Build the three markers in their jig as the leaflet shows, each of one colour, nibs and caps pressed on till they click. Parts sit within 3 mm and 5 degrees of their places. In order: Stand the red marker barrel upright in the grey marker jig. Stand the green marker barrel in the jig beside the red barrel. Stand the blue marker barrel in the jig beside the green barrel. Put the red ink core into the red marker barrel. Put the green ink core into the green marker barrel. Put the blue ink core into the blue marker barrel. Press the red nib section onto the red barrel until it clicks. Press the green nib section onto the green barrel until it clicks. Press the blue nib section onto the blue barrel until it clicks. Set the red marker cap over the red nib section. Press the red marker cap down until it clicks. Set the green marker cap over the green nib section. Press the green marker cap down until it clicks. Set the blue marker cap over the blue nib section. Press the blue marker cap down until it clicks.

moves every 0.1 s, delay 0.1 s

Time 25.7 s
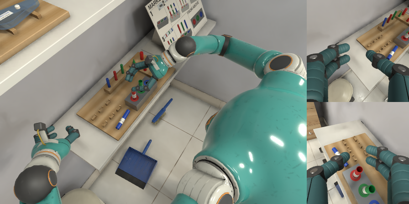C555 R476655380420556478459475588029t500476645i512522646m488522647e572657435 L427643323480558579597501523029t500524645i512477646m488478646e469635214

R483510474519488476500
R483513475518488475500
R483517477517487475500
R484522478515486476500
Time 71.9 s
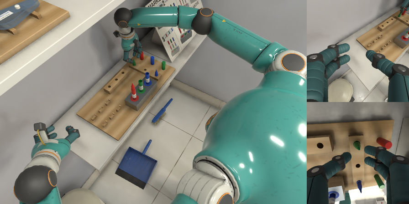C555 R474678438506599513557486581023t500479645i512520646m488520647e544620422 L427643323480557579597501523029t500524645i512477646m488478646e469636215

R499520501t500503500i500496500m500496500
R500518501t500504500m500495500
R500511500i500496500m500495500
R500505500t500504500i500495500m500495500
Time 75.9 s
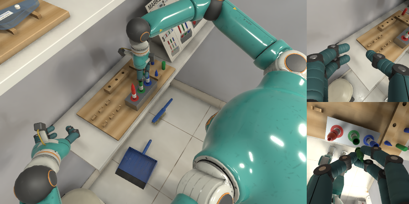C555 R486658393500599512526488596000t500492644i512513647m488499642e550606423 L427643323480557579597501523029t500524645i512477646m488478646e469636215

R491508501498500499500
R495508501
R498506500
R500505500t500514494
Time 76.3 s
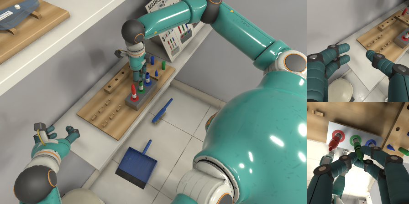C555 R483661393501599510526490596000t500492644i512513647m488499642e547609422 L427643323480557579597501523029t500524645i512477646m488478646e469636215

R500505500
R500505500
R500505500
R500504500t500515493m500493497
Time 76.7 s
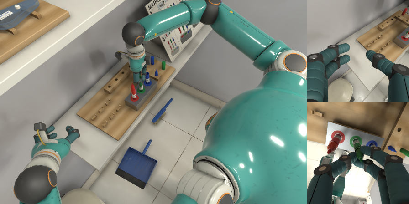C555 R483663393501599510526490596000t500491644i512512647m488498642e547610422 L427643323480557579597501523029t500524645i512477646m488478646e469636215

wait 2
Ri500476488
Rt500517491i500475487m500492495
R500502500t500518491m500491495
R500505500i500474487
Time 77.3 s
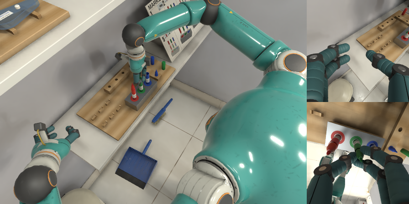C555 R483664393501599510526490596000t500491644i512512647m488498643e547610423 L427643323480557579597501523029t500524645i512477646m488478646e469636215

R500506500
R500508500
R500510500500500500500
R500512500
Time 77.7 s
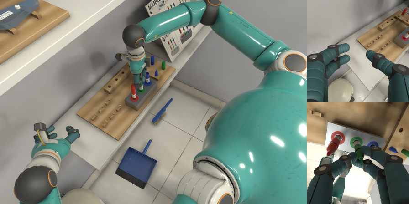C555 R483664393500599510526490596000t500492644i512512647m488497643e547611423 L427643323480557579597501523029t500524645i512477646m488478646e469636215

R501514501
R501514501
Rt500520489i500481492
hold
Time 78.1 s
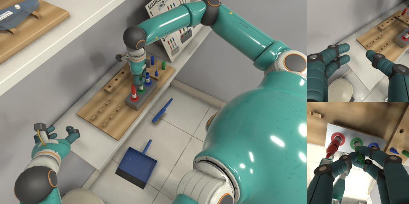C555 R483665393499599511526489596000t500493644i512510646m488497642e547611423 L427643323480557579597501523029t500524645i512477646m488478646e469636215

hold
R501517500t500524485i500477489m500488493
R501519500t500525484i500476488m500487492
R502520501
R502519501
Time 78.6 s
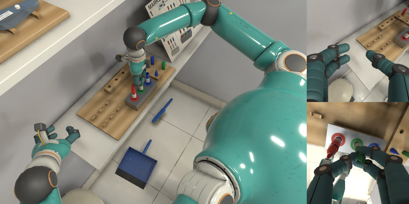C555 R482666393499599512526489596000t500494643i512510645m488497642e547611423 L427643323480557579597501523029t500524645i512477646m488478646e469636215

hold
hold
R502522501t500529480i500471485m500483489
R502524501t500530479i500469485m500482489
R502525501i500469485
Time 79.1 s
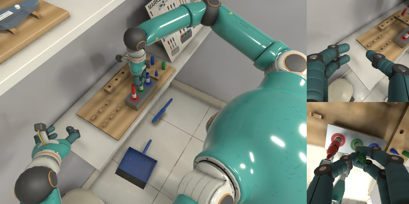C555 R482666393498599512526489596000t500495642i512511645m488497642e547612423 L427643323480557580597501523029t500524645i512477646m488478646e469636215

Rm500482489
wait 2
R501512501499500498500t500526482i500472487m500485490
R501502501499500500500t500513493i500484495m500498498
R500500501t500496501i500498500m500513503
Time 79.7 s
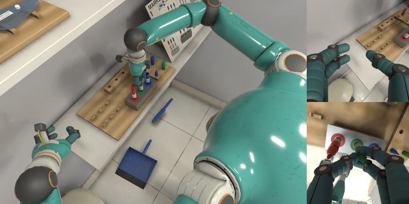C555 R482666393498599513527488596000t500495642i512511645m488497642e547611423 L427643323480557579597501523029t500524645i512477646m488478646e469636214

Rt500489503i500504501m500518505
Ri500504501
Rt500492503i500504501m500517506
Ri500501500m500517505
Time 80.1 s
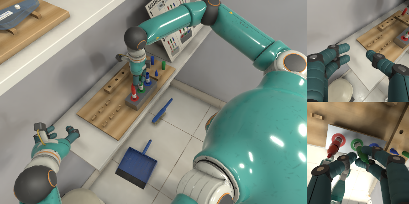C555 R482665393497599512526489596005t500487644i512515647m488503642e548611423 L427643323480557579597501523029t500524645i512477646m488478646e469636215

Rm500519506
Rm500520506
Ri500498499m500521506
Ri500497499m500522506
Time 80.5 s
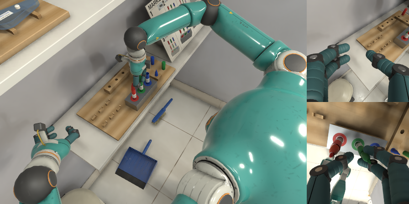C555 R482665392497599511526490596011t500484646i512518647m488506643e547611423 L427643323480557580597501523029t500524645i512477646m488478646e469636215

Ri500496499m500524506
Ri500495499m500525507
Ri500494499m500526507
Rm500527507
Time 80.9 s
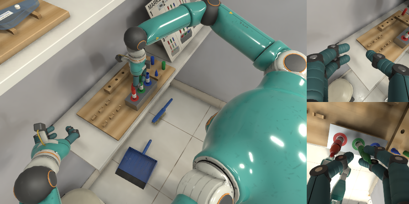C555 R482665392497599511526490596012t500484646i512519647m488508644e547611423 L427643323480557580597501523029t500524645i512477646m488478646e469636215

R500502503502498499500i500493498m500528507
R500501500504493499500i500492498m500530507
R501501499506489498500i500491497m500531506
R501502500507488498500i500489497m500531506
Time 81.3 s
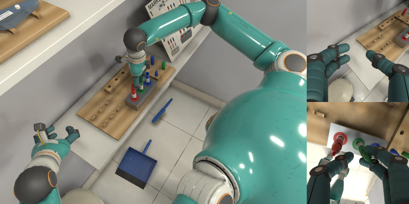C555 R482665391498599513521487597014t500484646i512520648m488510645e547611422 L427643323480557579597501523029t500524645i512477646m488478646e469636215

R500503500506491498500i500487496m500531505
R499506501i500486495
R499506500i500495498m500497499
R500506500m500480497
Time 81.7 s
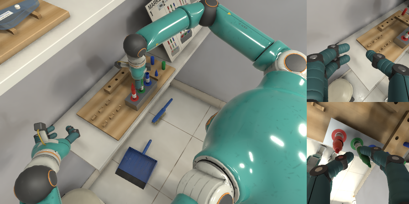C555 R483666391499598521509479597023t500484646i512510645m488538651e545610420 L427643323480557579597501523029t500524645i512477646m488478646e469636215

R500507500i500502501m500477497
R500508500i500503501m500484497
R500508500i500505502m500490498
R500508499i500506502m500491497
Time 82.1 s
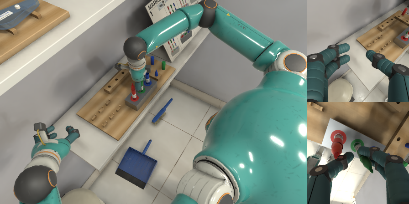C555 R482669391499598521509479597014t500484646i512509645m488522649e545612420 L427643323480557579597501523029t500524645i512477646m488478646e469636215

R500507498i500506502m500491497
Ri500505502m500490497
Ri500505502m500489497
hold
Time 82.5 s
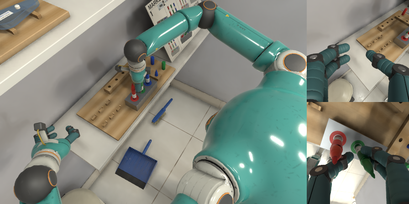C555 R482671391498598521509479597016t500484646i512513646m488520648e544613420 L427643323480557579597501523029t500524645i512477646m488478646e469636215

R501501498m500489497
hold
R500500500t500496500i500504500m500495497
R501500503i500504499
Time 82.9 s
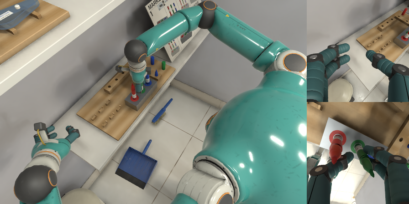C555 R483671391499598521509479597016t500484646i512518648m488516647e545613421 L427643323480557579597501523029t500524645i512477646m488478646e469636215

R503498505499500500500i500504499m500497497
R503495506498500500500i500501499m500500499
R503491505497500501500i500499500m500505501
R502487503496500501500i500498500m500506502
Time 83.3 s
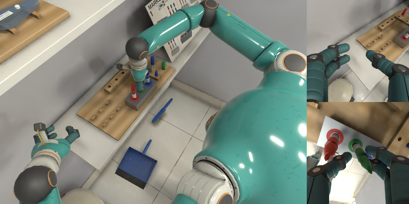C555 R484670393498598519509481598020t500480646i512521647m488512644e546613422 L427643323480557579597501523029t500524645i512477646m488478646e469636214

R502484502495500501500i500498500
R501484501494500501500
R500485501496500501500m500502501
R500490501498500500500
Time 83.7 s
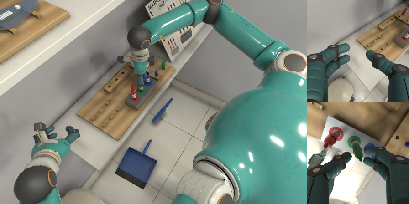C555 R484664394496599512509488599021t500480646i512520647m488518646e550611425 L427643323480557579597501523029t500524645i512477646m488478646e469636215

R500494500
hold
R500499500
hold
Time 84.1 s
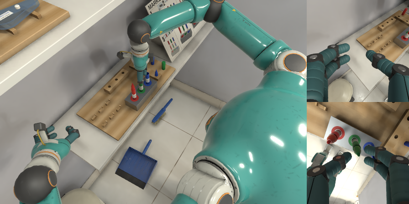C555 R485661394496599510509490599022t500480646i512519647m488519647e550610425 L427643323480557579597501523029t500524645i512477646m488478646e469636215

hold
R500500501t500506500i500495500m500495500
hold
R500500501t500506500i500495500m500495500
Rt500506500i500495500m500495500
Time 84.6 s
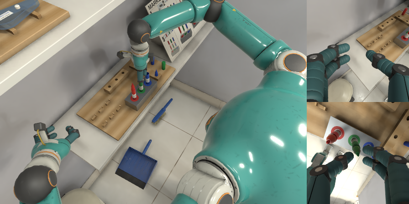C555 R485661394496599511509490599014t500485646i512516647m488515647e550610425 L427643323480557579597501523029t500524645i512477646m488478646e469636215

Rt500506500i500495500m500495500
Rt500506500i500495500m500495500
Rt500506500i500494500m500495500
Rt500501500i500499500m500495500
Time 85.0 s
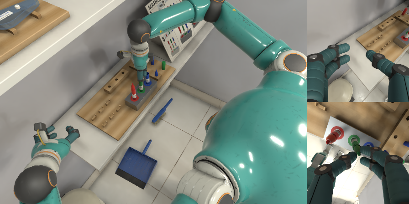C555 R485661395496599511509490599004t500490646i512512647m488510647e551610425 L427643323480557579597501523029t500524645i512477646m488478646e469636215

Rt500500499m500494500
Rt500509495i500492496m500495497
Rt500518491i500486493m500490494
Rt500523488i500481491m500488492
